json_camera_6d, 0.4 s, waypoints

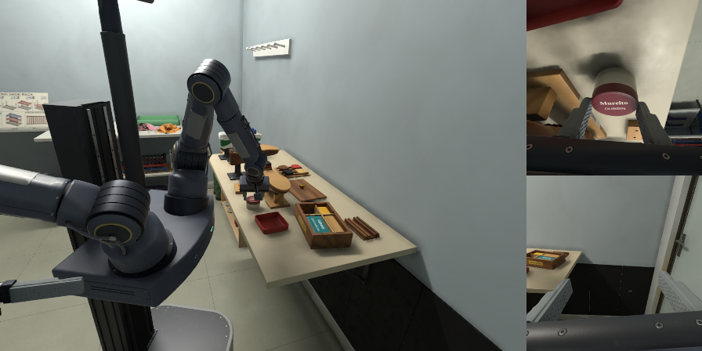R -233 160 284, 95 -1 32, 32 22 -92, 110. L -41 89 1060, -7 59 80, -100 -1 -8, 56. Base. Camera 1358, 5 -92 -38
{"right": {"position": [-0.233, 0.160, 0.284], "rotation": [0.061, -0.974, -0.216, 0.316, 0.224, -0.922], "gripper": 0.110}, "left": {"position": [-0.041, 0.089, 1.060], "rotation": [0.039, 0.808, -0.588, -0.997, -0.010, -0.080], "gripper": 0.056}, "base": [0.000, 0.000, 0.000]}

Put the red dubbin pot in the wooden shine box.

{"right": {"position": [-0.233, 0.160, 0.284], "rotation": [0.061, -0.975, -0.215, 0.316, 0.223, -0.922], "gripper": 0.110}, "left": {"position": [-0.035, 0.056, 1.042], "rotation": [0.010, 0.808, -0.589, -0.999, -0.023, -0.049], "gripper": 0.045}, "base": [0.000, 0.000, 0.000]}
